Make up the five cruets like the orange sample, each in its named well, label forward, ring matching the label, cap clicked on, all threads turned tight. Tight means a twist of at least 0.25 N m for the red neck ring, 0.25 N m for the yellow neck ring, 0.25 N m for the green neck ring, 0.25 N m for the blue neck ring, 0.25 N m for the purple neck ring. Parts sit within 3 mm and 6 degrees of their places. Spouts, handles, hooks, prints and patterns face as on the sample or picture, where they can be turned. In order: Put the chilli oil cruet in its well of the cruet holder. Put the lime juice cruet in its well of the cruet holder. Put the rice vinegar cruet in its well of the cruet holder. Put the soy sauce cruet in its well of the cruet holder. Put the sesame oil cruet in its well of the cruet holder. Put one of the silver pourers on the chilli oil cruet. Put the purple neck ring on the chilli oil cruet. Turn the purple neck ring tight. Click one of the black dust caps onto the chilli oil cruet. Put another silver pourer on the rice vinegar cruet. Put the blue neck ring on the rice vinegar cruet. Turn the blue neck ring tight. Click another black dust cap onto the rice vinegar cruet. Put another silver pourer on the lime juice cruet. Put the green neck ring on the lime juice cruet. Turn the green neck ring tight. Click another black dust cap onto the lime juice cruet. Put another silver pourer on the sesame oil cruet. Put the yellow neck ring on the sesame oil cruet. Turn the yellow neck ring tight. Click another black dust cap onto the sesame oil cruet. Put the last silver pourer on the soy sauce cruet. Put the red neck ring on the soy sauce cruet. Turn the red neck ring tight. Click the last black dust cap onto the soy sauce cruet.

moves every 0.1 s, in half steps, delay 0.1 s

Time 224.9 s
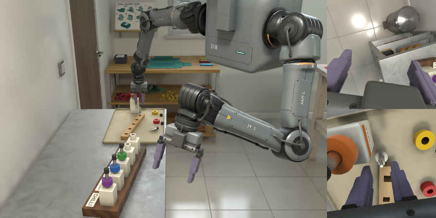C521 R461678729501600499600499499031e483549682 L505627452473594480411483542094e594617479

hold
hold
R500512500
R500524500
R501536498
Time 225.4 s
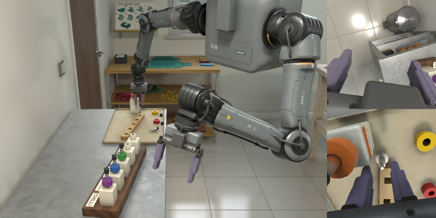C521 R461680729501600500600499499031e482551681 L505627453473594480411483541094e594617479

R500542500e504554487
R503542499
R504534501
R500518500
hold
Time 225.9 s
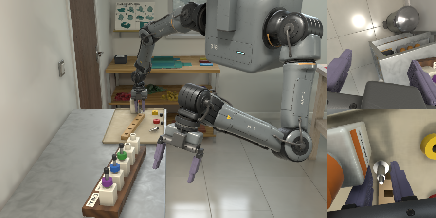C521 R461690729501600499600499499031e483565678 L505627452473594480411483541094e594617479

hold
R500500500502500501469
hold
hold
hold
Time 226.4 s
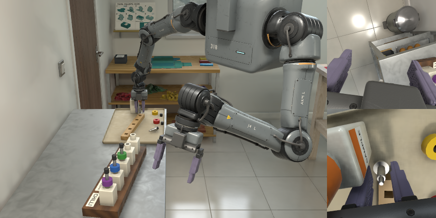C521 R461690729500600500600500499030e483565678 L505627452473594480411483541094e594617479

hold
hold
hold
hold
R499482502500498500500
R498462499500494500500e497440518
